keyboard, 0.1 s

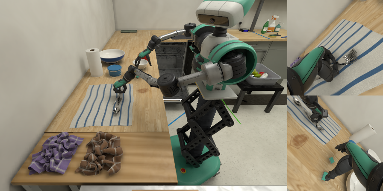R -4 517 1178, 1 100 0, -97 1 -25, 96, tips 15 -12 123, 21 106 124, 4 106 125, -13 107 122, -28 104 102. L -181 628 926, -4 100 -5, 100 4 -1, 0, tips 18 -37 106, 19 -53 108, 6 -44 65, -10 -42 57, -22 -41 52. Base. Camera 1557, -1 57 82, 100 1 0

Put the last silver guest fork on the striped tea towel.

-
